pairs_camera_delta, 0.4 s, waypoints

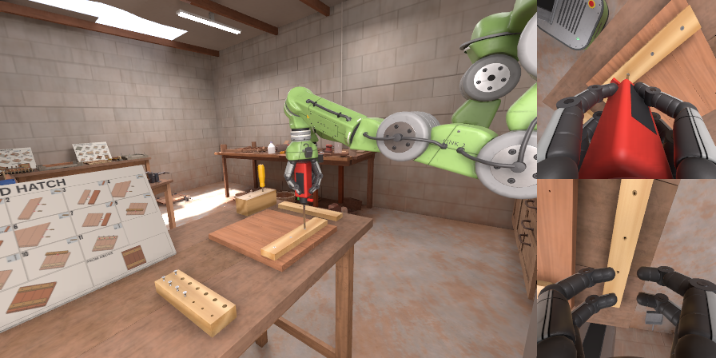R 174 32 1010, 5 98 21, 46 -21 86, 24, tips 18 -20 130, 18 20 131, -18 20 131, -18 -20 131. L 108 30 754, 8 97 23, -99 10 -7, 18, tips 21 16 144, 18 -18 145, -18 -16 145, -18 18 145. Base. Camera 364, -6 -98 -21

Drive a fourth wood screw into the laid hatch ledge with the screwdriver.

R: position x=-2 y=+1 z=+1 rotation rx=+0.0 ry=+0.0 rz=-0.1 grip=+1 thumb thumb_x=+0 thumb_y=+0 thumb_z=+1 index index_x=+0 index_y=+1 index_z=+0 middle middle_x=+0 middle_y=+0 middle_z=+0 ring ring_x=+0 ring_y=+0 ring_z=+0 | L: position x=-4 y=-19 z=-4 rotation rx=-0.6 ry=+1.1 rz=+0.3 grip=-15 thumb thumb_x=-3 thumb_y=-30 thumb_z=-17 index index_x=-1 index_y=+44 index_z=-28 middle middle_x=-1 middle_y=+43 middle_z=-29 ring ring_x=-1 ring_y=-42 ring_z=-27 | base forward=+0 left=+0 turn_left=+0.0
